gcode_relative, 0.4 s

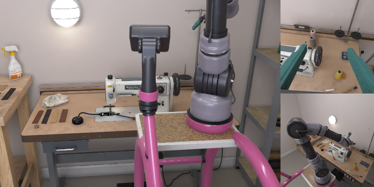R 637 -169 534, 83 12 -54, 10 -99 -7, 80. Camera -789 278 822, 91 -9 -40, -10 -100 0

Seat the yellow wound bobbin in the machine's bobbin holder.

G91 G1 X27.5 Y93.8 Z-32.4 A-1.1 B3.2 C10.1 S80.0
